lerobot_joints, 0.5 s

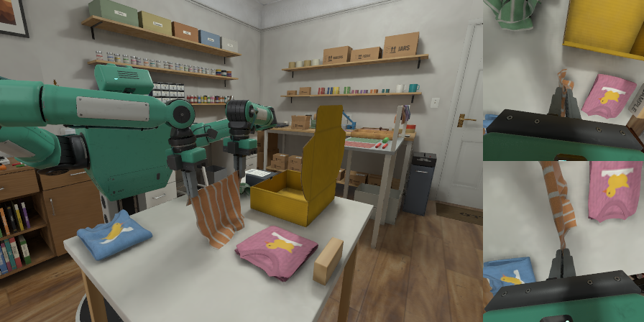R joints 118 22 -103 100 -67 78 -24, 544 -12 168, 5 10 -99, 99 13 7, 2. L joints 110 46 -92 112 107 -96 -17, 516 195 168, 1 -1 -100, 99 12 1, 8. Torso joints 473. Base. Camera 1047 -321 401, -69 68 -25, 70 71 0
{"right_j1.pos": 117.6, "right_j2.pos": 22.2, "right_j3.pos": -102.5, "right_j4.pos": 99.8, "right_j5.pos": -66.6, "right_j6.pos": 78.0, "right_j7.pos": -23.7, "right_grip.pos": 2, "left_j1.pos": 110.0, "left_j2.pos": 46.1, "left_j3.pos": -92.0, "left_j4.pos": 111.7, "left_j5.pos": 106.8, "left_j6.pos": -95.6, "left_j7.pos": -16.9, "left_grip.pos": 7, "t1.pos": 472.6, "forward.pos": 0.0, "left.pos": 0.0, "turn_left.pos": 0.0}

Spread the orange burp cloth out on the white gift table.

{"right_j1.pos": 117.1, "right_j2.pos": 24.4, "right_j3.pos": -104.9, "right_j4.pos": 110.3, "right_j5.pos": -72.3, "right_j6.pos": 72.3, "right_j7.pos": -15.9, "right_grip.pos": 1, "left_j1.pos": 107.5, "left_j2.pos": 48.3, "left_j3.pos": -93.3, "left_j4.pos": 120.6, "left_j5.pos": 103.7, "left_j6.pos": -92.1, "left_j7.pos": -11.0, "left_grip.pos": 5, "t1.pos": 472.4, "forward.pos": -0.1, "left.pos": 0.0, "turn_left.pos": 0.0}
